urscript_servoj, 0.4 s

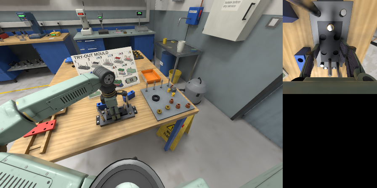R joints -66 104 80 125 72 90 30, 606 6 37, 0 0 -100, -100 0 0, 58. Torso joints 618. Base. Camera 235 -28 494, 69 -24 -68, -33 -94 0
servoj([-1.1525, 1.8211, 1.3893, 2.1841, 1.2634, 1.5694, 0.5167])
rq_move(133)
set_torso([0.618])
set_base([0.000, 0.000, 0.0000])

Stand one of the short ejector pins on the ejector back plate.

servoj([-1.1518, 1.8215, 1.3889, 2.1826, 1.2625, 1.5701, 0.5173])
rq_move(101)
set_base([0.000, 0.000, 0.0001])
